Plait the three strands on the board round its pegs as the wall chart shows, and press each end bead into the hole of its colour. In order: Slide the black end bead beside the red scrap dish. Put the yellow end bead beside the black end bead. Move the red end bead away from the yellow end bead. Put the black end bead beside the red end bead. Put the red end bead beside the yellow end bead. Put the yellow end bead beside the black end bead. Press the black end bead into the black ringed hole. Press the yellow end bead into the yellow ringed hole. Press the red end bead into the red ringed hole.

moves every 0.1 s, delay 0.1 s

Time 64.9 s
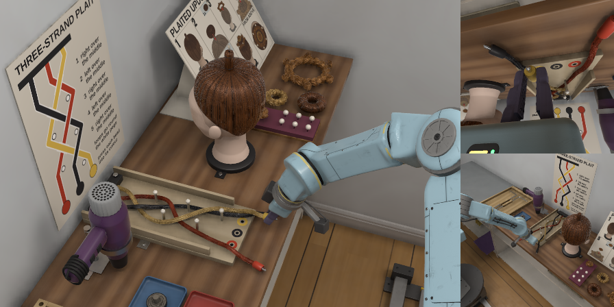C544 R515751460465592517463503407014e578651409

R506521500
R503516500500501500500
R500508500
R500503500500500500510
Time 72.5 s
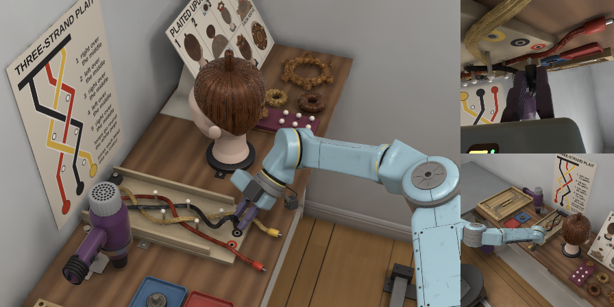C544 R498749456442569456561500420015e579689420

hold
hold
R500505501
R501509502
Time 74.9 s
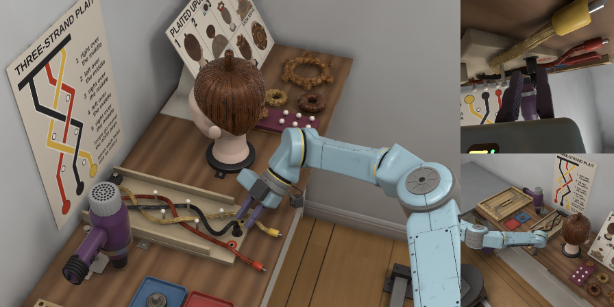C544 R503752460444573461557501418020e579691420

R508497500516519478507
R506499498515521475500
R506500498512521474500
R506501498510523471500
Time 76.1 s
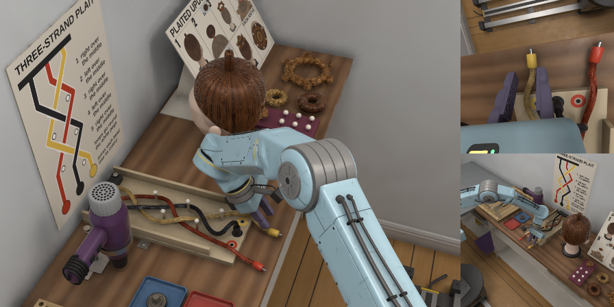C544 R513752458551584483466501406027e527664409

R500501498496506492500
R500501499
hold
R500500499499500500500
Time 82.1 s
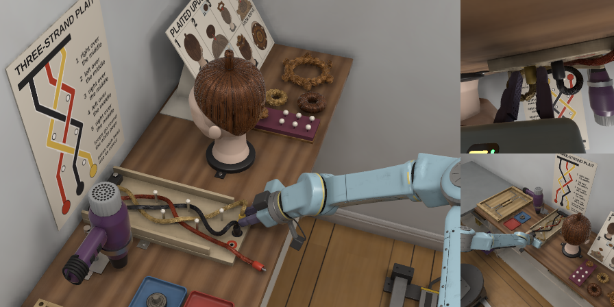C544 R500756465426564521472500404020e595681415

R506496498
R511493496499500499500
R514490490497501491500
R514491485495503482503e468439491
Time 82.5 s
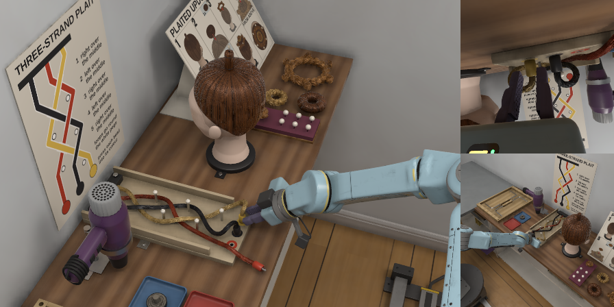C544 R504754464428566521472499404020e596678414

R507495481492505474500e442433489
R502499481490506469500e427443488
R498500481489506466500e424459487
R499500480488506465500
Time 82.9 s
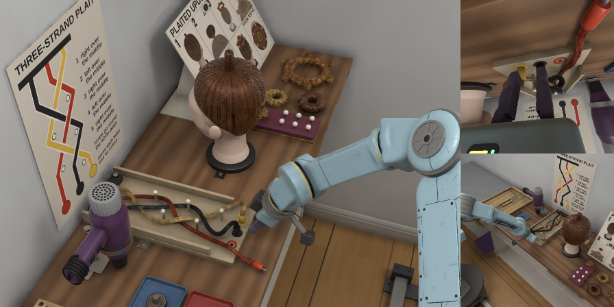C544 R506752455461591514464499407023e575652410

R499501479487506465503
R497500480486506466500
R498500481486506468500
R498500481486505470500e440519492
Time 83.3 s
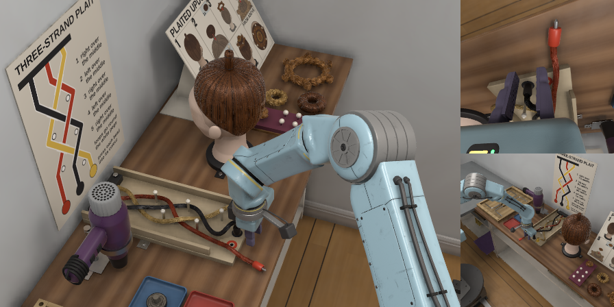C544 R505752446510599495455500411026e545647406

R498500481485505470500e435526489
R496500481485505472500e437532487
R497500484488504477503e455531491
R498500488491503483500e472527496
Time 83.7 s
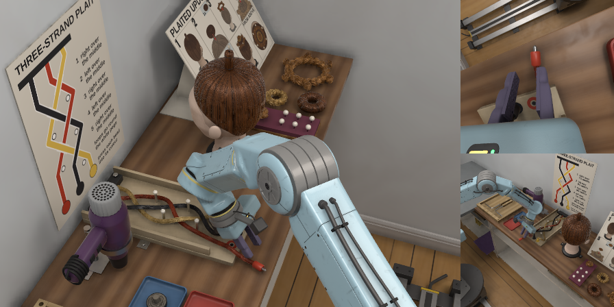C544 R504752438547584471448500415026e519657402

R499500494494501491500
hold
hold
hold
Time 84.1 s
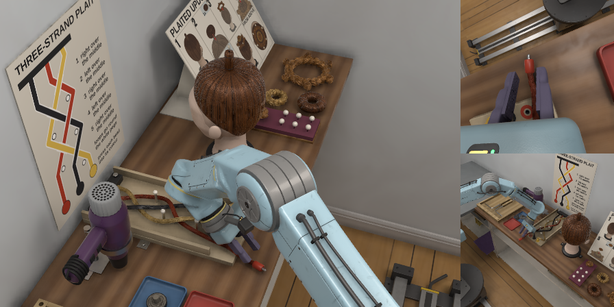C544 R503752436555576465446500416026e511664401

hold
hold
R501505501500504500500
R503510501500507500500
R505514500500507500500
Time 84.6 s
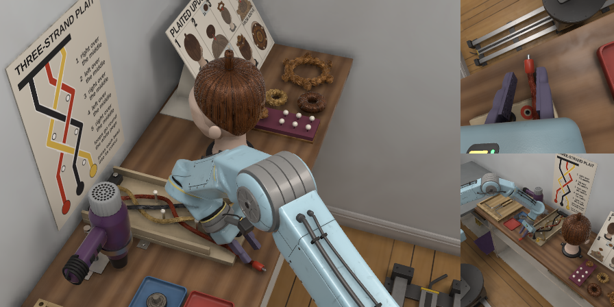C544 R504753436554575463444500417029e511665401

R505516498500506500500
R504514498
R503511498
R502506498
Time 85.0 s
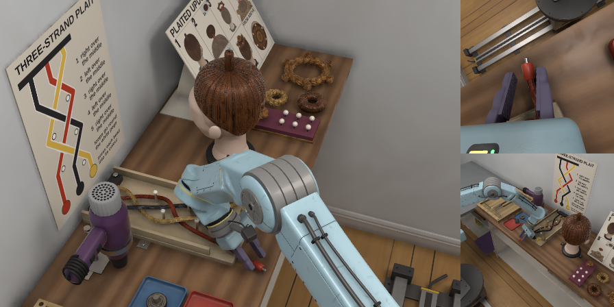C544 R506759436551575459438500422029e513669404

R501502500500500500480
R501499502
R502500503
R502500502
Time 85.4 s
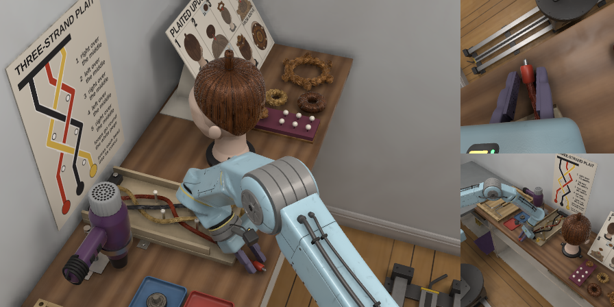C544 R506761435551575459438500422019e513670404

hold
hold
hold
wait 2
R499494500502499502500
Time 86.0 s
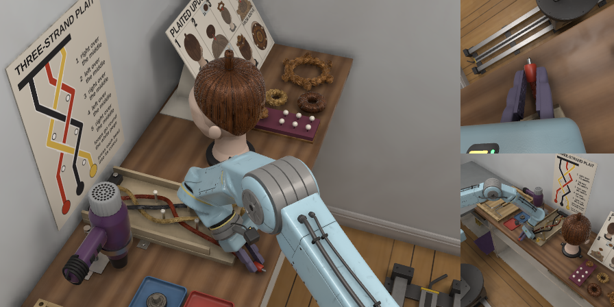C544 R507761436551575459438500422014e513670404

R499487499504496504500
R497485495507490511500e518463495
R493488493510485518500e528453493
R491488496513484524500e531452491
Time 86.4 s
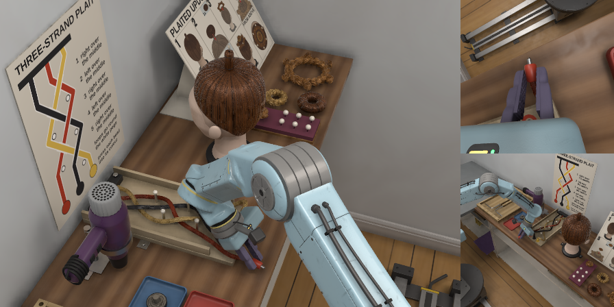C544 R506756435546584471447500415014e517661403

R489490499513486526500
R490492503511489528500
R490493506510490529500
R490494509509490530500
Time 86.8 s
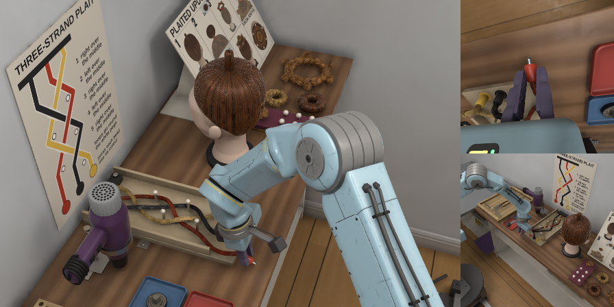C544 R501752435513599495465500406014e531643399

R488496511508490531500
R489498513507491531500
R489500514506491531500
R491500516505492532500
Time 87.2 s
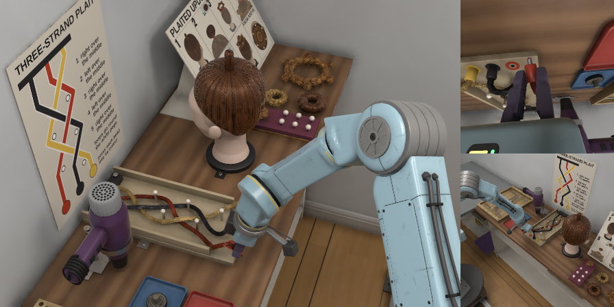C544 R496750440468595506480500402014e553641403

R493500518504493531500
R496500519503496527500
R500501518502499522500
R502501511501500513500
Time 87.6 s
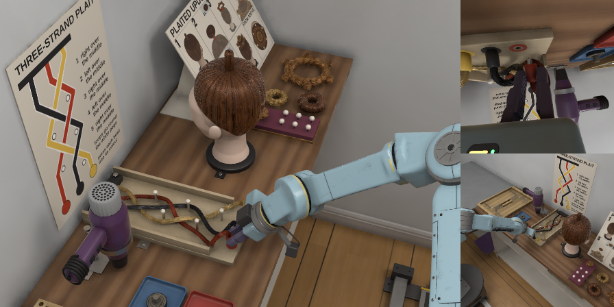C544 R494750447432573508489500401014e584662413

R502502505500500505500
hold
hold
hold
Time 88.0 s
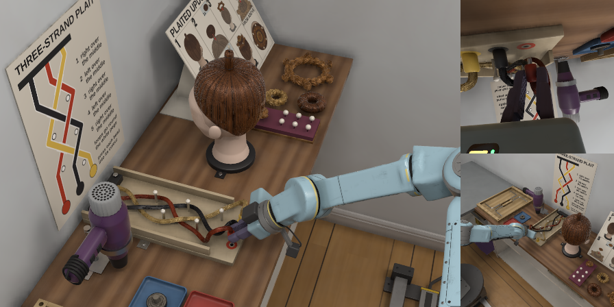C544 R495750449427567508489500401014e593673414

hold
hold
R500503500
R500505500
R500506501
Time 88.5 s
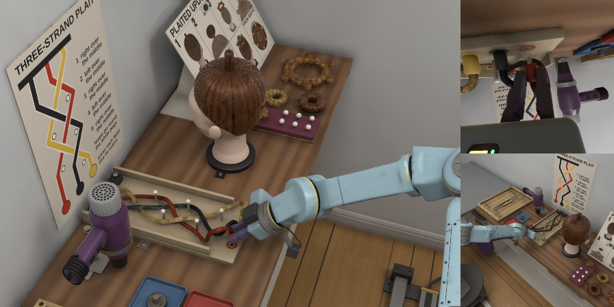C544 R495751449427567508489500401014e593673414

R500506501
R500507500
R500507500
R500507500
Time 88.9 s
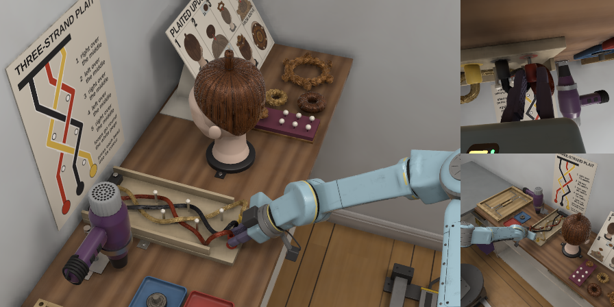C544 R495754449427567508489500401014e593676414

R500508500
R500508500
R500508500
hold
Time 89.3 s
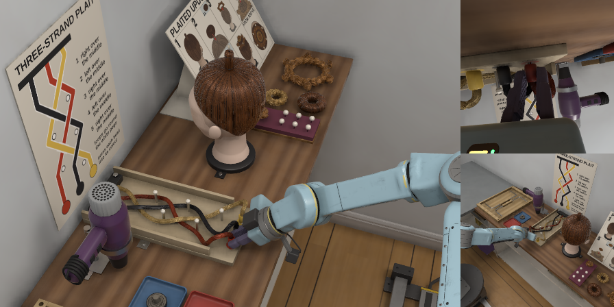C544 R495756449426567508489500401014e593677415

hold
R500501499500500499510
R500500498500500499506
R499499498
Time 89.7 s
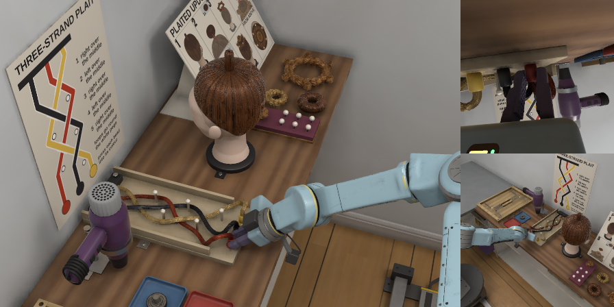C544 R495756449426567509489501401017e593677415

R501498500
R507495500
R514490499
R522484497499500498500
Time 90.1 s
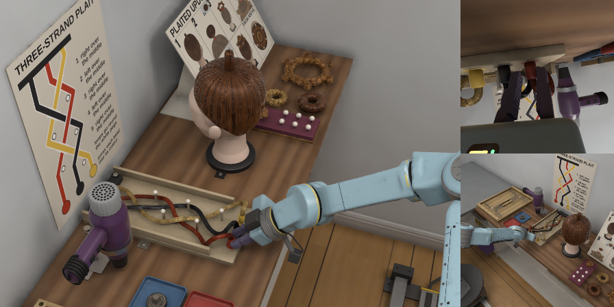C544 R497754449427567509489501401020e594676414

R528478496499500496510
R534471494499500492500
R537466492499500488517
R537465491499500487500e503445473
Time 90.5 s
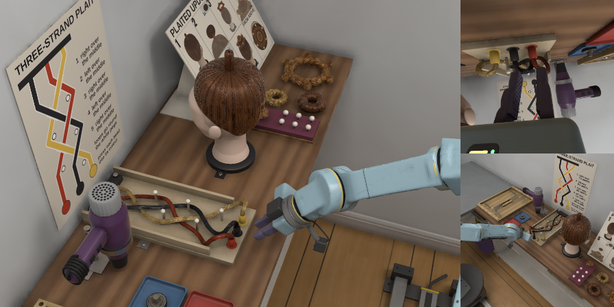C544 R510744446433574508489500401020e601664408

R536467492499500488520e502451472
R528476494499499490500
R518484496499499493500
R508493499
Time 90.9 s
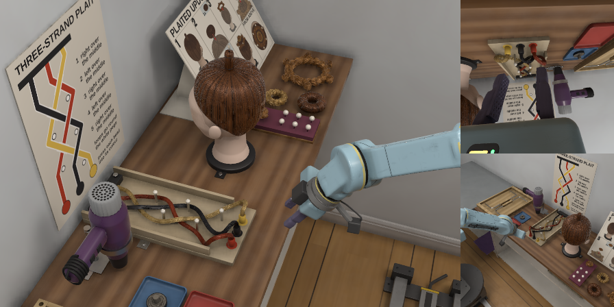C544 R523731442446584507489501401040e602644396

R503498500
hold
R499500500
hold
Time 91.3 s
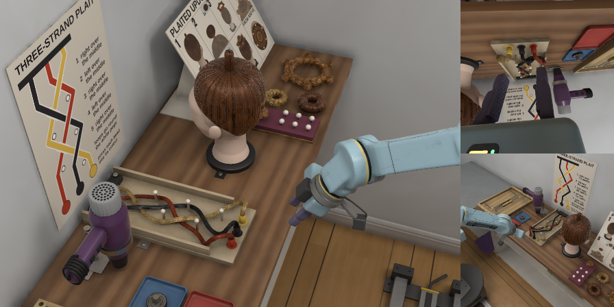C544 R525730442447585506489500401040e602642395

hold
hold
hold
hold
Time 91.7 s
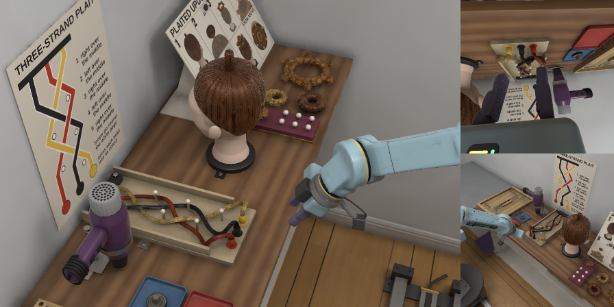C544 R524730442447585506489500401040e602642395

hold
hold
hold
hold
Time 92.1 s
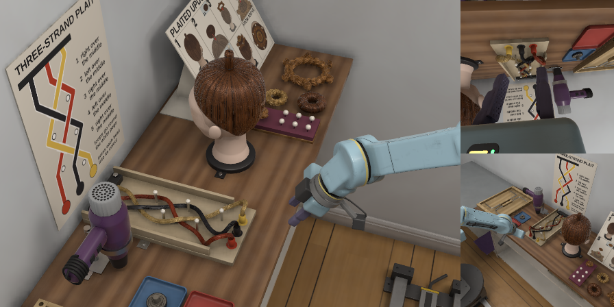C544 R524730442447585506489500401040e602642395

done
